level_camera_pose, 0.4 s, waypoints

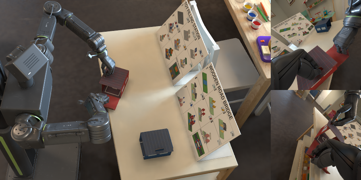R -72 1664 996, 10 99 -4, 31 0 95, 0, tips 13 34 104, 23 43 104, 6 44 105, -8 34 48, -18 34 44. L -50 1581 1141, -13 97 -18, -90 -4 44, 0, tips 13 -31 103, 15 -40 103, 5 -39 104, -10 -38 101, -24 -40 92. Base. Camera 1680, 6 83 55, 100 -7 0
R482916499510599496531500595000t500500500i500500500m500500500r500500500l500500500 L487895535487597482410496544000t500500500i500500500m500500500r500500500l500500500 B500500500

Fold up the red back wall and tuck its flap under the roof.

R482916500500594465529534589000t503527486i494489495m498484490r500501499 L487896535486597481410496544000t503475488i502510495m500506497r500501499
